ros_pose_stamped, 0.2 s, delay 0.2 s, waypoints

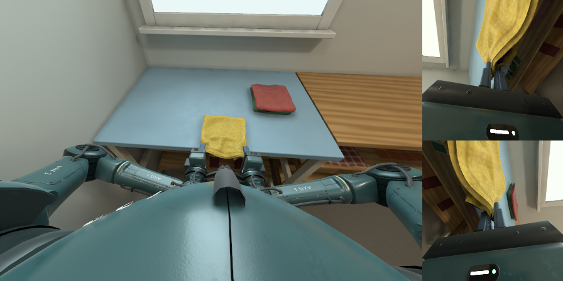R 414 -97 28, 95 3 -31, 31 -6 95, 7. L 413 67 25, 95 -1 -31, -31 -4 -95, 7. Base. Head 5 52. Camera 104 7 476, 61 5 -79, 9 -100 0
right_pose: {position: {x: 0.4144, y: -0.0969, z: 0.0280}, orientation: {x: 0.583, y: 0.560, z: 0.439, w: 0.393}}
right_gripper: {position: 0.0068}
left_pose: {position: {x: 0.4132, y: 0.0670, z: 0.0247}, orientation: {x: -0.583, y: 0.561, z: -0.426, w: 0.406}}
left_gripper: {position: 0.0074}
base: {forward: 0.0000, left: 0.0000, turn_left: 0.000}
head: {pan: 0.088, tilt: 0.907}

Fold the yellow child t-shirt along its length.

right_pose: {position: {x: 0.4147, y: -0.0970, z: 0.0276}, orientation: {x: 0.582, y: 0.559, z: 0.439, w: 0.394}}
right_gripper: {position: 0.0059}
left_pose: {position: {x: 0.4134, y: 0.0670, z: 0.0254}, orientation: {x: -0.581, y: 0.561, z: -0.426, w: 0.408}}
left_gripper: {position: 0.0058}
base: {forward: 0.0001, left: 0.0000, turn_left: 0.000}
